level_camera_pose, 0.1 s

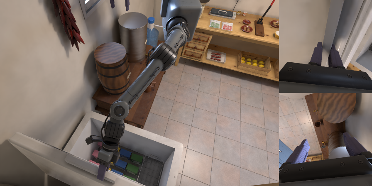R -122 518 1021, 2 100 -4, -93 3 38, 94. L -150 729 86, -26 67 -70, 23 74 63, 21. Base. Camera 2077, 0 83 56, 100 -1 0
R470629505502600496407503538094 L462682271474567430523574563021 B500500500

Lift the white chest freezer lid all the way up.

R469629505502600496407503538094 L462682270474567430523574563044
